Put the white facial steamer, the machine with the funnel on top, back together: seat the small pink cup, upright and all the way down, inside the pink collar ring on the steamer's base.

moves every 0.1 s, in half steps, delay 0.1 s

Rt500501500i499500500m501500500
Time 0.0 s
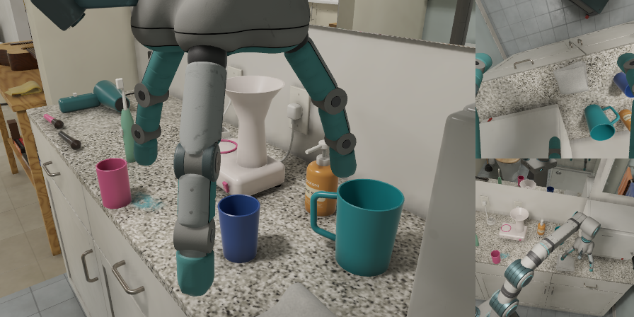C525 R498540325500600500517500598184t500394679i591553679m409553679e394480346

R493500511t500512500i490494500m510494500
R486500527
R474498551500500497500t500510499i491495499m509495499
R463500573502500496500t500507499i491495499m509495499
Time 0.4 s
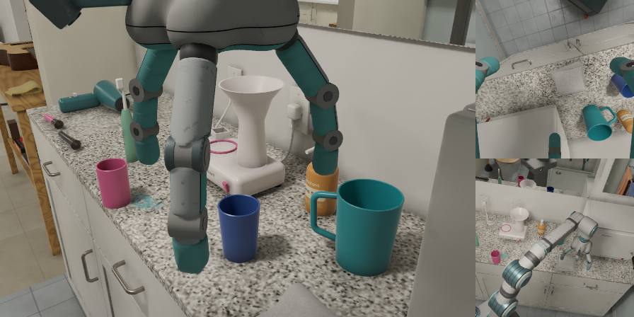C525 R496540329500600500517500598168t500406679i581547679m419547679e392479346

R455500587502502496500t500506500i490494500m510494500
R450504594t500506500i490494500m510494500
R449502597502500496500t500506500i489494500m511494500
R448504598t500507500i490494500m510494500
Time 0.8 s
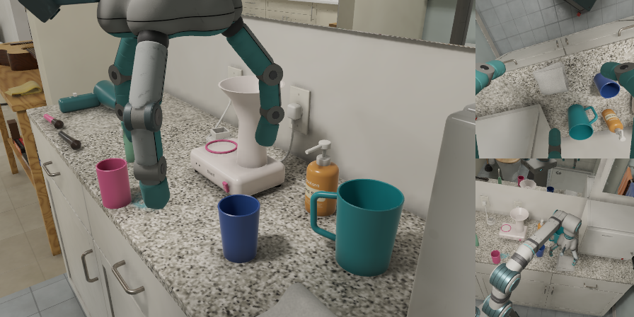C525 R486541348503600500518499598144t500414679i569540679m430540679e379475350

R448504598503500498500t500508500i490494500m510494500
R450508598503500498500t500509500i490494500m511494500
R449506597503502498500t500509500i496498500m504498500
R449508597503502498500t500509500i496498500m504497500
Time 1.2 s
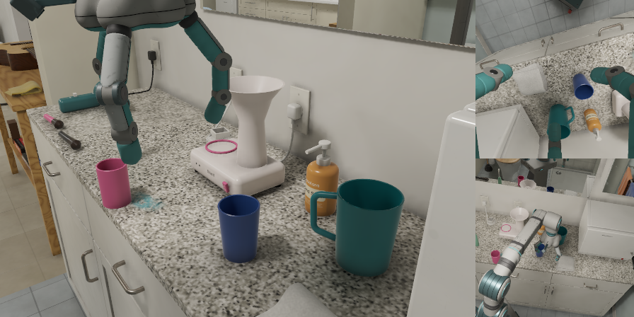C525 R475542370506600501518498598118t500425679i557533679m443533679e366473350

R449512597503500498500t500509500i497498500m503498500
R449514597503500498500t500509500
R449516597503500498500t500503500i493496499m507496499
R449518597503500498500t500511499i483490497m517491497
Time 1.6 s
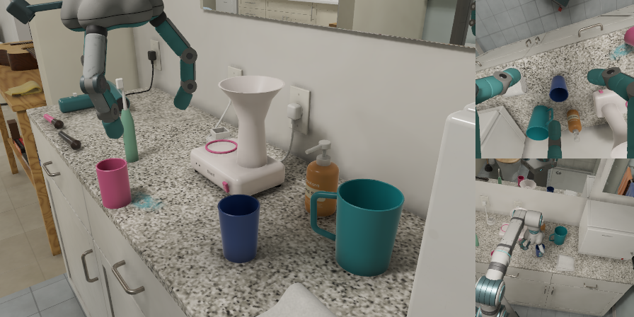C525 R464545391509600502519496598105t500436679i554531679m446531679e359472349

R452522597503500498500t500505500i496497500m504498500
R451524595503500498500t500500501i506504501m494504501
R452528594503500498500t500496501
R452532594505500496500t500497500
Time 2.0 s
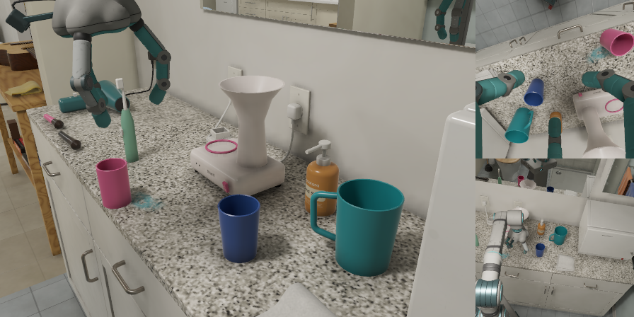C525 R453550412512599503520495598097t500440679i550529679m451529679e357472349

R453540591
R454544590503500498500i501500500
R456554586503500498500m499500500
R460562581505500496500
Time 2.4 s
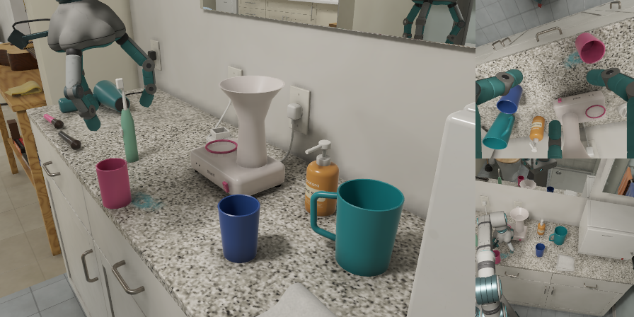C525 R441560434515599504520493598103t500438679i553531679m447531679e359473353

R465572571503500498500
R469582561503500498500
R479584545
R488576527
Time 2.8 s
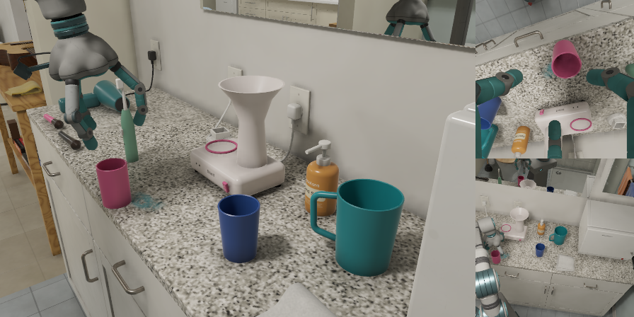C525 R434575447517599504520492598103t500438679i553531679m447531679e362474360

R494562515
R498544507
R500526500
hold
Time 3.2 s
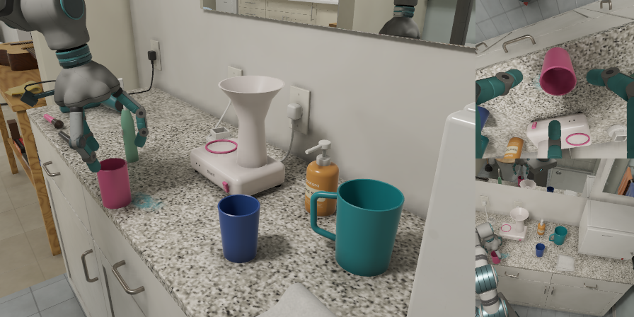C525 R433587450517598505520491598103t500438679i553531679m447531679e364476365

hold
hold
hold
R498510504t500507500i494497500m506497500
R498522507t500512500i490494500m510494500
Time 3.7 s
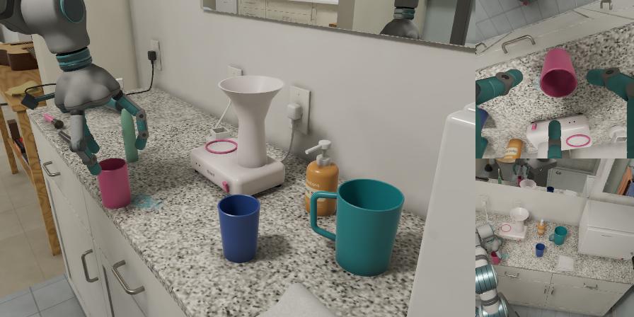C525 R433588449517598506520491598103t500438679i553531679m447531679e364476365

R498532507t500512500i490494500m510494500
R498536507t500502500i499499500m502499500
R498536504t500504499i494497499m506497499
R500530500t500504500i496498500m504498500
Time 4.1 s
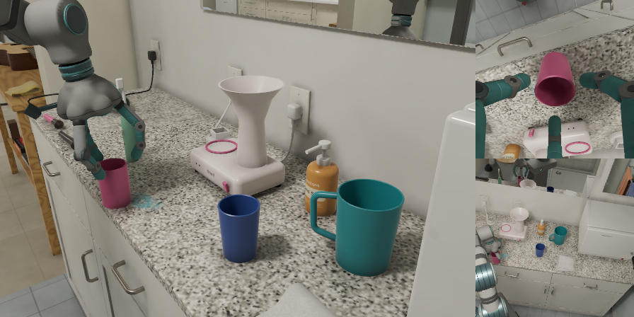C525 R433594451517598505520491598082t500450679i544525679m456525679e365477368

R500520500500500500500t500505500
R500514500t500502500i497498500m503498500
Rt500507498i491495497m509494497
R500502500t500501500i499500500m501500500
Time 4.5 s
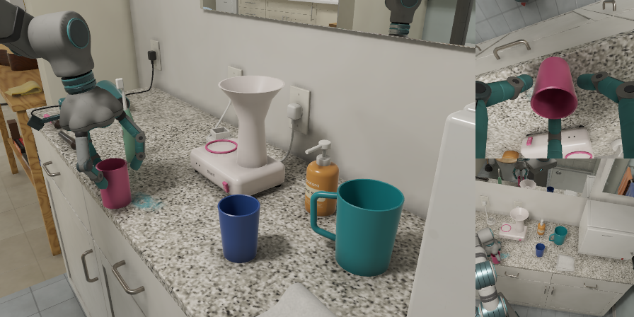C525 R433599451516599505520492598073t500454679i540523679m460523679e366478371

Rt500503501i497499501m503499501
Rt500502501i499499502m501499502
Rt500504500i497498500m503498500
Rt500505500i496497500m504497500
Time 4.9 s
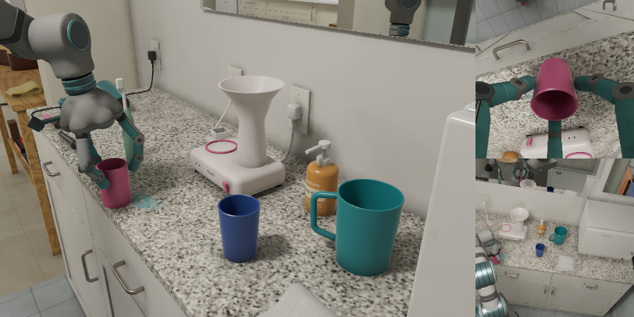C525 R433599451516598505520491598063t500459679i535521679m465520679e366478371

Rt500501500i495497500m505497500
Rt500502499i496498499m504498499
Rt500507497i491495496m509495496
Rt500513495i485492493m515492493
Ri485491493
hold
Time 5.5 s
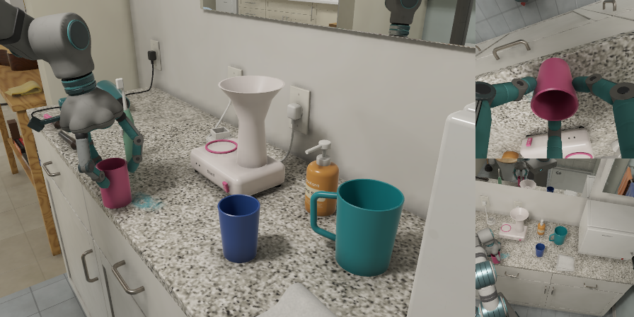C525 R433599451516599505520491598058t500461678i534519679m467519678e366478371

hold
R504484502
R508468504
R521452514
R534444524
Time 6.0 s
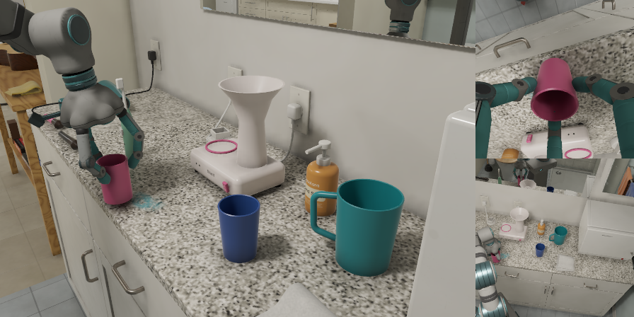C525 R434596452517598505520491598057t500461678i533519679m467519678e366478370

R550444537
R564450549
R574458554
R576462557
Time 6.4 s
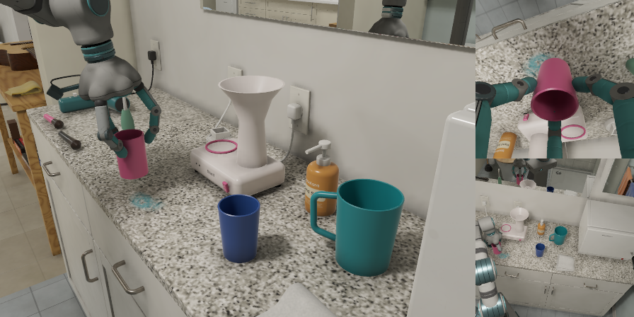C525 R444585459516599505520492598057t500461678i533519679m467519678e370480376

R577470559
R579476560
R580482559
R580484559
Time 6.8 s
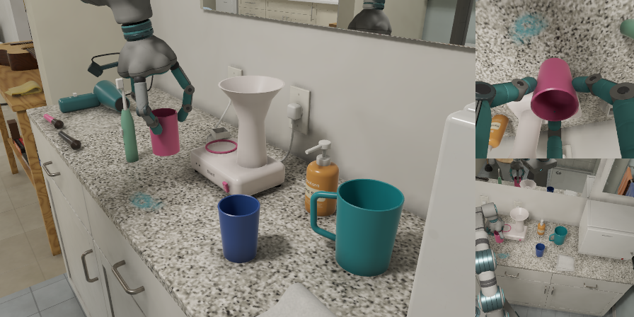C525 R461578472516599505520492598057t500461678i533519679m467519678e381488389

R575492555
R573498549
R565504540
R559508529
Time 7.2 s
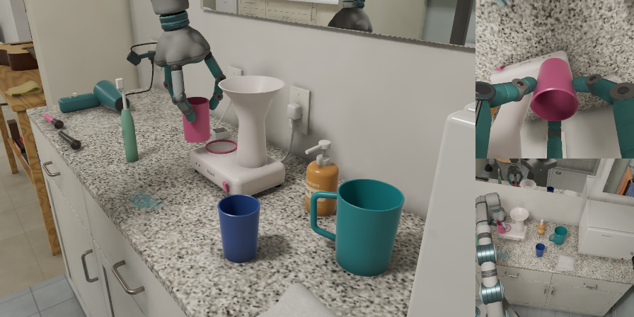C525 R479576485516599505520492598057t500461678i533519679m467519678e395506405

R547512514
R531514501
R516510498
hold
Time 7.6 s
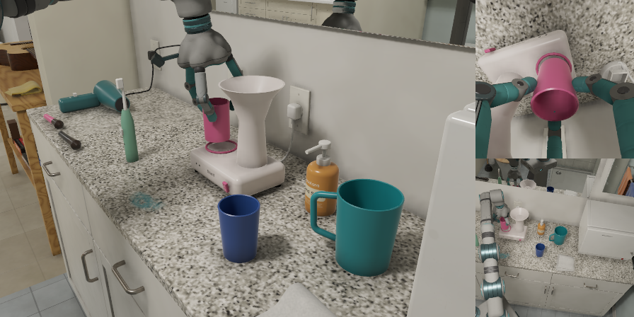C525 R488579488516599505520492598057t500461678i533519679m467519678e400514409

hold
hold
R503504500
R504510502
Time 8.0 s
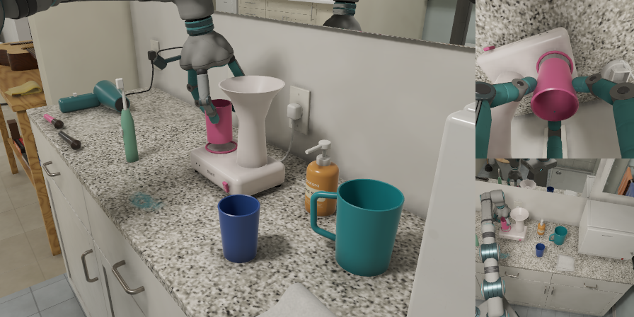C525 R488579488516599505520492598057t500461678i533519679m467519678e400514409

R504514502
R504514502
R503512500
R500510500
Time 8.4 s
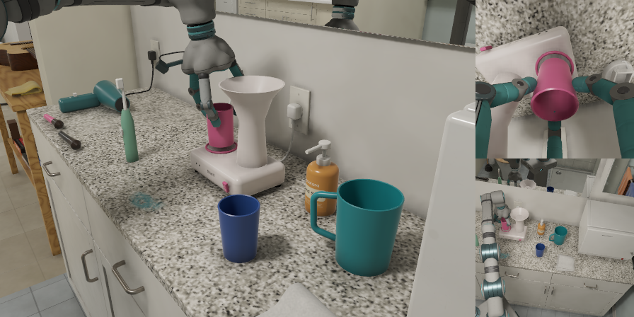C525 R489582488516599505520491598057t500461678i533519678m467519678e401515409

R500508500
R500508500
R500506500
R500504500
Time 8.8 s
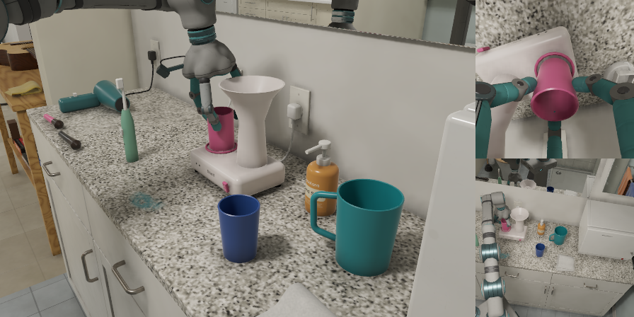C525 R489584488516599505520492598057t500461678i533519679m467519678e401515409

hold
hold
R499500498
hold
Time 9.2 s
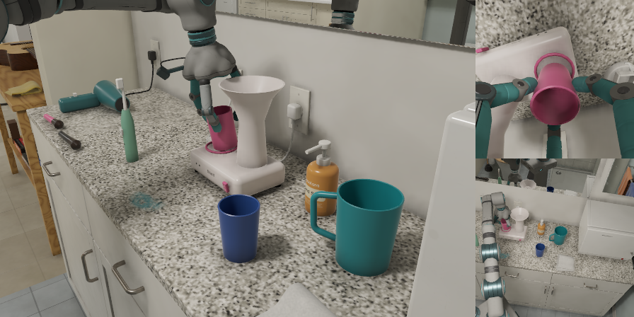C525 R489585488516598505520491598056t500462678i534519678m467518678e401515409

hold
hold
R500494500498502504500
R498490501498504507500i485490494m514495495
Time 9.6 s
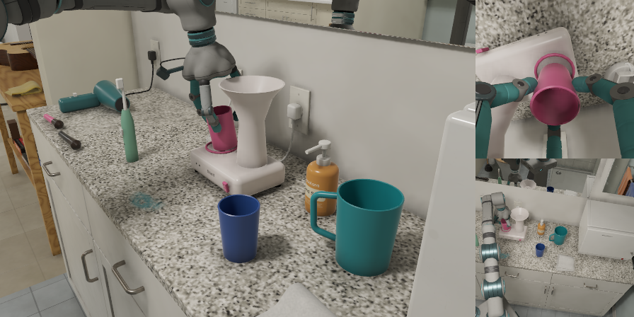C525 R489585488516598505520491598056t500462678i534519678m467518678e401515409

R500492503495506509500
R501494502494506512500
R501500502496504511500
R500498500496502508500
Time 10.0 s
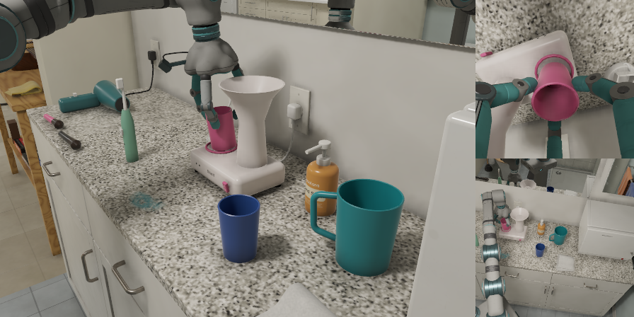C525 R489583488510600502524496597057t500462678i534518679m468518678e405526414

R496500498i483492493e518578519
Re508538507
hold
hold
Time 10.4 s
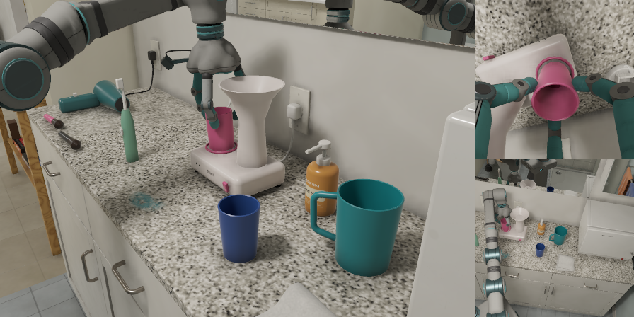C525 R489583488506600500525498597057t500462678i534519679m468518678e409540417

hold
hold
R500502500e498484497
R500504500e494468492
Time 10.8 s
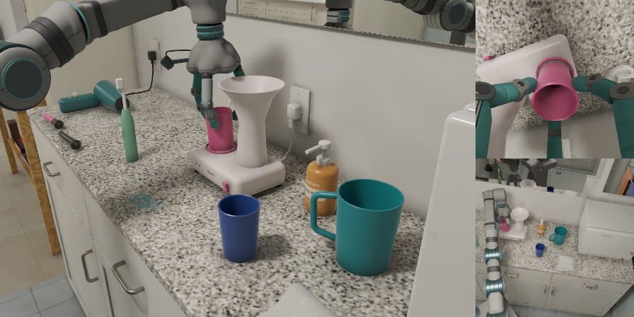C525 R489583488506600500525499597057t500462678i534519679m467518678e409540417

R499502498e495470494
R499504498e498484497
Re499494498
hold
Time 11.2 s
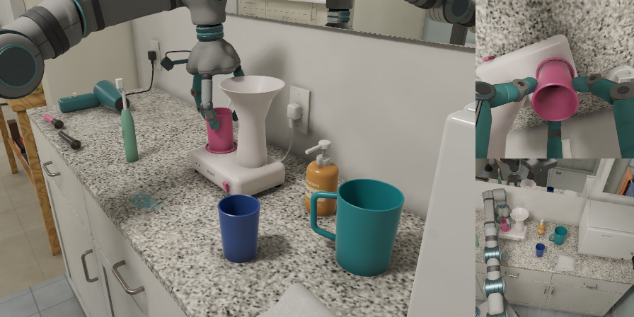C525 R489584488506600500525498597057t500462678i534519678m467518678e408534416

hold
Rt500507498i488494495m511496496
Rt500503499i496498499m504499499
Rt500499500i501500500m499500500
Rt500497500i503501500m498501500
Rt500495500i504502500m496502500
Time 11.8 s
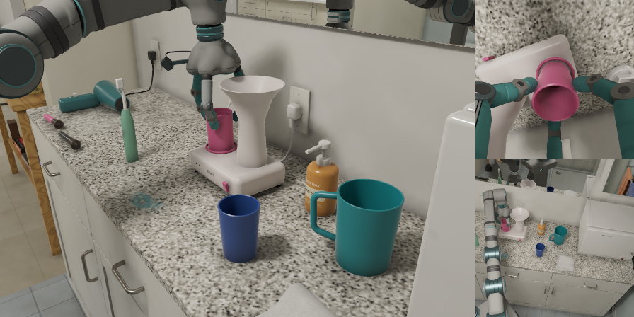C525 R489584488506600500525499597060t500461678i535520679m465519679e408534416

Rt500489500i509505500m491506500
Rt500492500i507505500
Rt500496501i504503500m495504500
R500496500t500494501i505504500m495504500
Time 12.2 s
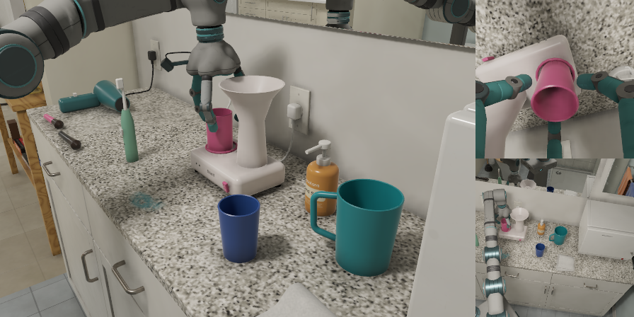C525 R488584488506600500525499597077t500451678i542524679m458524679e408534416

R500486500502500499500t500488500i510506500m490506500e494468492
R497472500503498495500t500489500e485438484
R492454499505496491500
R485442497506494488500
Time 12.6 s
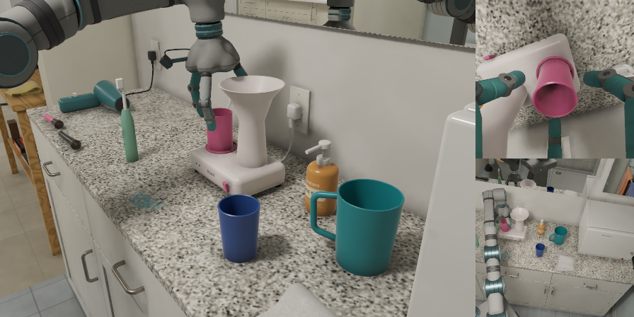C525 R488581488508600501525497597098t500440679i551529679m449529679e406528414

R468430492504496489500
R452428487504498492500
R439438485502498496500
R435454486
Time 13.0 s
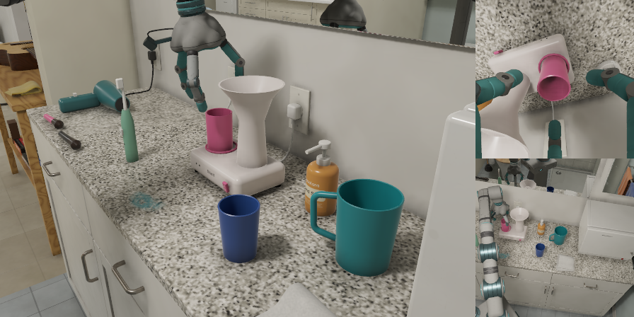C525 R482568487515599505521492597102t500439679i553530678m447531679e397507406

R444476488
R458484490500500500500
R477494493
hold
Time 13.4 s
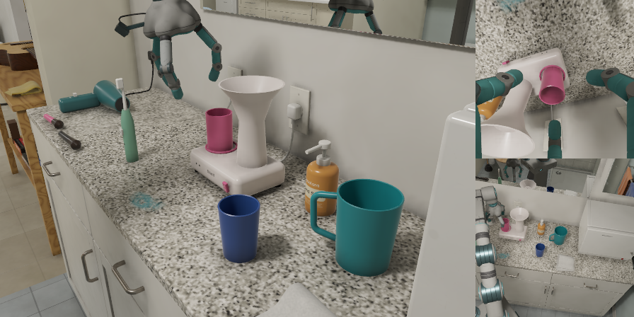C525 R470561484516599505520491597102t500439679i553530678m447531679e388496399

hold
R500498500
hold
hold
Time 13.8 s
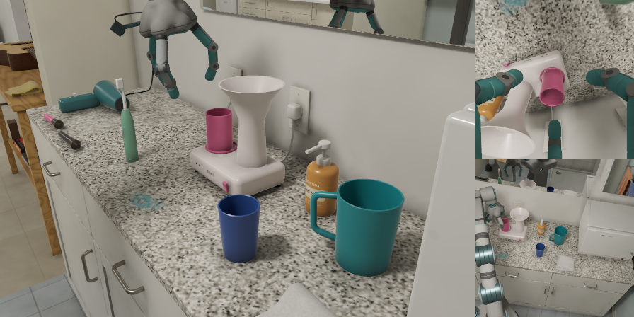C525 R469560484516599505520491598102t500439679i553530678m447531679e387495399

hold
hold
hold
hold
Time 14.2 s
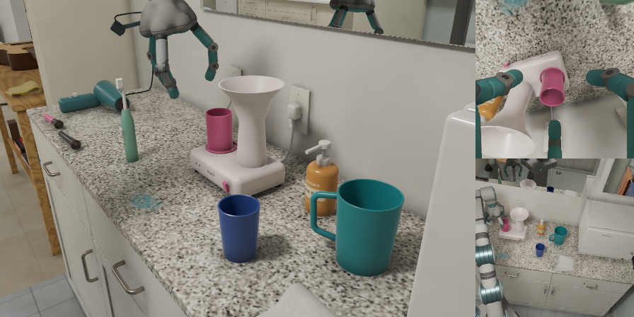C525 R469560484516599505520491598102t500439679i553530678m447531679e387495399

hold
hold
hold
hold
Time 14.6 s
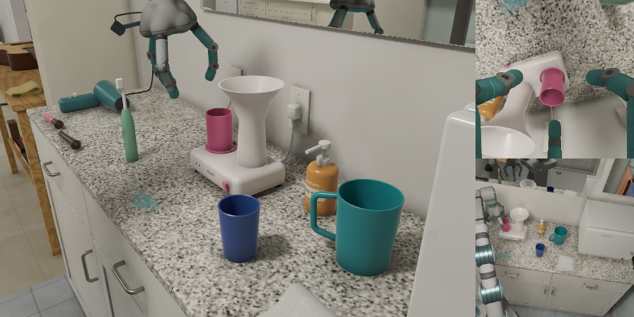C525 R469560484516599505520491598102t500439679i553530678m447531679e387495399

done
